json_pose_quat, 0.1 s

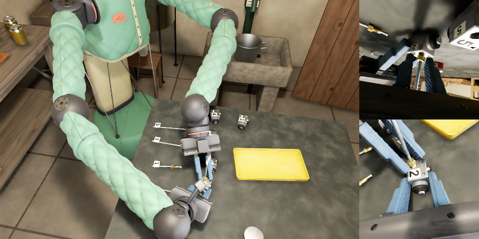R 989 -406 26, -21 81 -55, 97 25 0, 32. L 975 -379 54, 61 -43 -67, 58 81 1, 20. Camera 1232 -761 786, -47 50 -73, 72 69 0
{"right": {"position": [0.989, -0.406, 0.026], "rotation": [0.377, -0.540, -0.693, -0.292], "gripper": 0.032}, "left": {"position": [0.975, -0.379, 0.054], "rotation": [0.390, 0.279, 0.869, -0.122], "gripper": 0.020}}

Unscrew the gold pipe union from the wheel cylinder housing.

{"right": {"position": [0.989, -0.406, 0.025], "rotation": [0.376, -0.540, -0.694, -0.292], "gripper": 0.001}, "left": {"position": [0.976, -0.379, 0.053], "rotation": [0.368, 0.392, 0.824, -0.176]}}
